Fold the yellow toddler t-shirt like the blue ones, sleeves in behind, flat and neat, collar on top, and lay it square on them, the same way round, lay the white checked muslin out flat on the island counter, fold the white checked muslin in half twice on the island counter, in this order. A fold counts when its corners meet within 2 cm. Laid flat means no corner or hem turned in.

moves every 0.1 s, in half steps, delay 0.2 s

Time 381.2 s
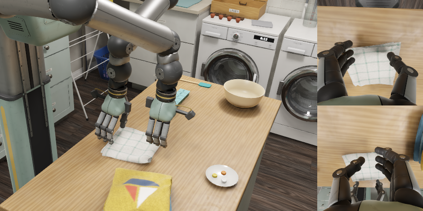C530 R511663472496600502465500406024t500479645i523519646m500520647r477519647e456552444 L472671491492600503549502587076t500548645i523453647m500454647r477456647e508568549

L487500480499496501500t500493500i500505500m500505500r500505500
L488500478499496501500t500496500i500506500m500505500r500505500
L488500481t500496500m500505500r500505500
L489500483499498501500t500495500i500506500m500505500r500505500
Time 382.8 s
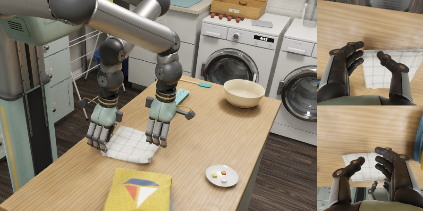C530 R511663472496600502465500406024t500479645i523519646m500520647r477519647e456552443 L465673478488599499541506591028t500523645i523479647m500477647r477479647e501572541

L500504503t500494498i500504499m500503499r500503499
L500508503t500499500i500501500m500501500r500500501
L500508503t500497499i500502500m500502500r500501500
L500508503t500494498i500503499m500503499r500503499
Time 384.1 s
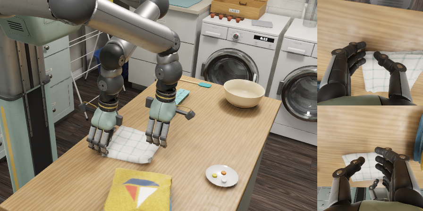C530 R511663472496600502465500406024t500479645i523519646m500520647r477519647e456552444 L465676478488599499541505591018t500518644i523482646m500482646r477483646e500574540

L498506504496496501500e509502513
L498508507490492504500t500506502e520506522
L498508507488492505500r500496501
L497508506490494507500t500507503r500497501
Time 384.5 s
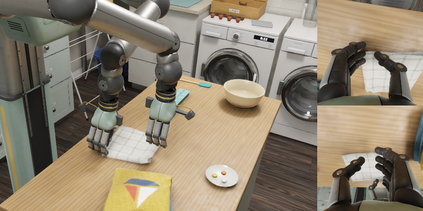C530 R511663472496600502465500406024t500479645i523519646m500520647r477519647e456552444 L465676478488599496538509592019t500518644i523482646m500482646r477482646e502574542

L495510507493496504500r500499500
Lr500502500
hold
Lt500508503
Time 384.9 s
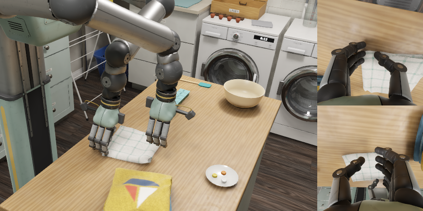C530 R511663472496600502465500406024t500479645i523519646m500520647r477519647e456552444 L465675478486599490535514593019t500518644i523482646m500482646r477480647e505575546

L496510504t500509504
L496504504501500501500
L496496504504500502500t500509504
L497494503504498499500
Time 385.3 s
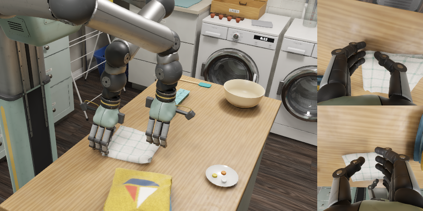C530 R511663472496600502465500406024t500479645i523519646m500520647r477519647e456552444 L465675478486599491535514593020t500519645i523482646m500482646r477481647e505575546

L499494501
L500496503501490499500
L501496501500480500500t500501500
L500498497499476501500t500499499
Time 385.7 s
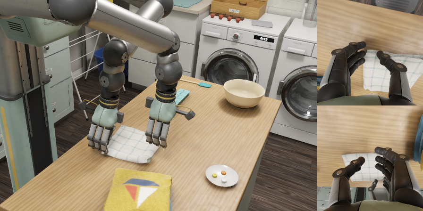C530 R511663471496600502465500406024t500479645i523519646m500520647r477519647e456552443 L465674478487599493532511594026t500526648i523482646m500482646r477481647e504574544

L500498497499476501500t500496498
L500498500500474500500t500495497
L500498500499478499500t500495498
L499500501497486500500
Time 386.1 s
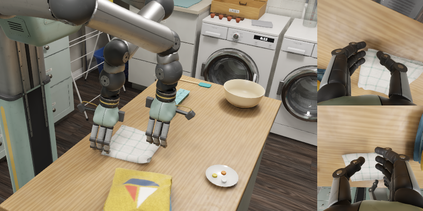C530 R511663472496600502465500406024t500479645i523519646m500520647r477519647e456552443 L465674477488599490513511599024t500523646i523482646m500482646r477481647e504576546

L497502503
L500506503500500500500
L500508503
L499508501
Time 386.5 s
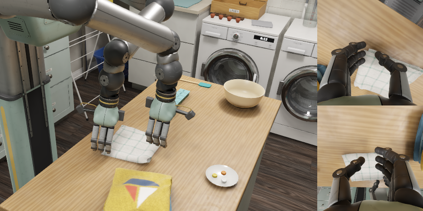C530 R511663472496600502465500406024t500479645i523519646m500520647r477519647e456552443 L466675477489599489507512599021t500520645i523482646m500482646r477481647e505578546

L499508501
L499508501
hold
hold
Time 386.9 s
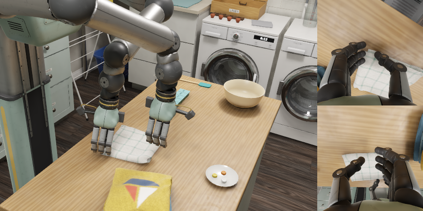C530 R511663472496600502465500406024t500479645i523519646m500520647r477519647e456552444 L465676477489599489507512599019t500519644i523482646m500482646r477481647e504578546

L497506497497492500500i500501500m500501500r500503499
L496506496497486500500m500500501r500502499
L497506497497490500500t500497499i500502499m500502499r500503499
Lt500493498i500504499m500504499r500504499
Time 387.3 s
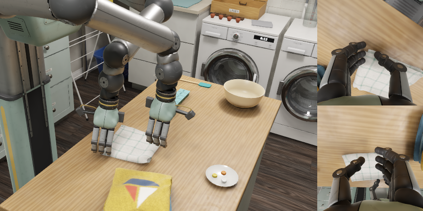C530 R511663472496600502465500406024t500479645i523519646m500520647r477519647e456552444 L465676476490599488502512599019t500519644i523482646m500482646r477483646e504579546

Lt500492498i500504499r500504499
Lm500503499
Lt500496499i500503499m500503499r500504499
Lt500496499
